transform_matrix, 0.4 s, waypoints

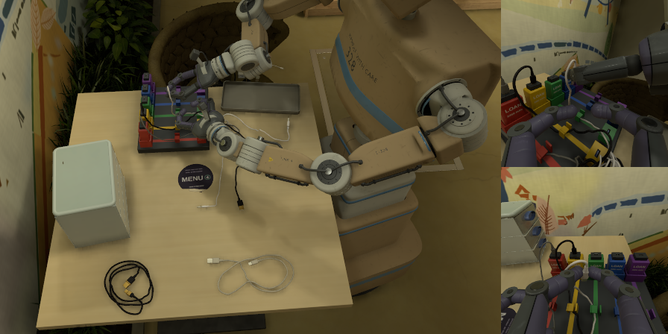R 570 -230 144, 90 -14 -42, -20 -97 -10, 4, tips 0 -9 145, 0 11 146. L 536 -183 120, 29 -93 -21, -93 -32 15, 16, tips 0 16 130, 0 -17 131. Base. Camera 685 730 1124, -20 -53 -82, -94 34 1
right matrix: 0.395 -0.202 0.896 0.570 -0.178 -0.974 -0.141 -0.230 0.901 -0.104 -0.420 0.144; gripper: 0.004; thumb: 0.000 -0.009 0.145; index: 0.000 0.011 0.146
left matrix: 0.212 -0.935 0.285 0.536 -0.154 -0.320 -0.935 -0.183 0.965 0.155 -0.212 0.120; gripper: 0.016; thumb: 0.000 0.016 0.130; index: 0.000 -0.017 0.131
base: 0.000 0.000 0.000

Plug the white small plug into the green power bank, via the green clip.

right matrix: 0.396 -0.290 0.871 0.597 -0.134 -0.957 -0.257 -0.240 0.908 -0.015 -0.418 0.146; gripper: 0.000; thumb: 0.000 0.025 0.120; index: 0.000 -0.039 0.102
left matrix: 0.212 -0.935 0.285 0.536 -0.153 -0.320 -0.935 -0.183 0.965 0.155 -0.211 0.120
